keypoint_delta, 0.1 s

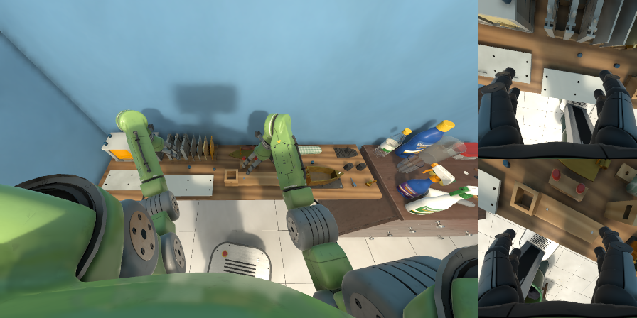R 99 627 386, -12 99 4, 88 9 46, 126, tips 18 -74 147, 18 74 147, -18 74 147, -18 -74 147. L -369 630 430, -4 99 13, 99 2 15, 126, tips 18 74 147, 18 -74 147, -18 -74 147, -18 74 147. Base. Camera 1652, 0 84 55, 100 0 0

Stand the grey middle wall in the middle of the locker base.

R500500501 L500500501500501500500501500 B537479470
